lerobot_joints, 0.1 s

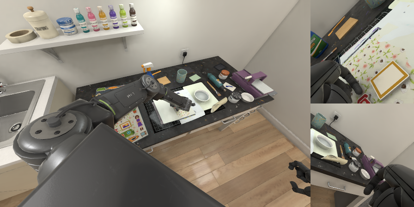R joints -50 52 42 130 70 -40 -9, 378 -380 234, 28 9 -96, 91 28 30, 22, tips 14 15 90, 14 63 92, 6 37 62, -8 34 55, -18 33 50. L joints 69 9 -121 57 51 -67 126, 580 138 9, 0 0 -100, -62 -79 0, 14, tips 14 -21 90, 14 -57 92, 5 -38 53, -9 -36 47, -18 -35 43. Torso joints 796. Base. Head 31 54. Camera 115 36 696, 49 30 -81, 52 -85 0
{"right_j1.pos": -49.9, "right_j2.pos": 51.9, "right_j3.pos": 41.5, "right_j4.pos": 130.0, "right_j5.pos": 70.2, "right_j6.pos": -40.3, "right_j7.pos": -9.1, "right_grip.pos": 27, "right_thumb_x.pos": 13.7, "right_thumb_y.pos": 15.4, "right_thumb_z.pos": 90.3, "right_index_x.pos": 13.6, "right_index_y.pos": 63.5, "right_index_z.pos": 91.7, "right_middle_x.pos": 5.6, "right_middle_y.pos": 36.6, "right_middle_z.pos": 61.9, "right_ring_x.pos": -8.3, "right_ring_y.pos": 33.8, "right_ring_z.pos": 55.3, "right_little_x.pos": -17.9, "right_little_y.pos": 32.6, "right_little_z.pos": 49.8, "left_j1.pos": 69.2, "left_j2.pos": 9.0, "left_j3.pos": -121.3, "left_j4.pos": 56.6, "left_j5.pos": 51.0, "left_j6.pos": -67.1, "left_j7.pos": 126.5, "left_grip.pos": 17, "left_thumb_x.pos": 13.6, "left_thumb_y.pos": -20.8, "left_thumb_z.pos": 89.5, "left_index_x.pos": 14.4, "left_index_y.pos": -57.3, "left_index_z.pos": 91.6, "left_middle_x.pos": 5.4, "left_middle_y.pos": -37.6, "left_middle_z.pos": 52.6, "left_ring_x.pos": -8.8, "left_ring_y.pos": -35.6, "left_ring_z.pos": 47.3, "left_little_x.pos": -18.3, "left_little_y.pos": -34.7, "left_little_z.pos": 42.7, "t1.pos": 795.7, "forward.pos": 0.0, "left.pos": 0.0, "turn_left.pos": 0.0, "pan.pos": 31.5, "tilt.pos": 54.4}

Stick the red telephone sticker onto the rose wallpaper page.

{"right_j1.pos": -50.0, "right_j2.pos": 51.9, "right_j3.pos": 41.5, "right_j4.pos": 130.0, "right_j5.pos": 70.2, "right_j6.pos": -40.3, "right_j7.pos": -9.1, "right_grip.pos": 28, "right_thumb_x.pos": 13.7, "right_thumb_y.pos": 15.2, "right_thumb_z.pos": 90.3, "right_index_x.pos": 13.7, "right_index_y.pos": 63.1, "right_index_z.pos": 91.8, "right_middle_x.pos": 5.6, "right_middle_y.pos": 36.6, "right_middle_z.pos": 62.0, "right_ring_x.pos": -8.3, "right_ring_y.pos": 33.9, "right_ring_z.pos": 55.2, "right_little_x.pos": -17.8, "right_little_y.pos": 32.6, "right_little_z.pos": 49.8, "left_j1.pos": 69.4, "left_j2.pos": 9.1, "left_j3.pos": -121.2, "left_j4.pos": 56.8, "left_j5.pos": 51.0, "left_j6.pos": -67.3, "left_j7.pos": 126.4, "left_grip.pos": 16, "left_thumb_x.pos": 14.1, "left_thumb_y.pos": -21.7, "left_thumb_z.pos": 88.9, "left_index_x.pos": 13.6, "left_index_y.pos": -58.1, "left_index_z.pos": 91.5, "left_middle_x.pos": 5.4, "left_middle_y.pos": -37.7, "left_middle_z.pos": 52.5, "left_ring_x.pos": -8.9, "left_ring_y.pos": -35.7, "left_ring_z.pos": 47.2, "left_little_x.pos": -17.7, "left_little_y.pos": -34.0, "left_little_z.pos": 43.3, "t1.pos": 795.7, "forward.pos": 0.0, "left.pos": 0.0, "turn_left.pos": 0.0, "pan.pos": 31.4, "tilt.pos": 54.4}
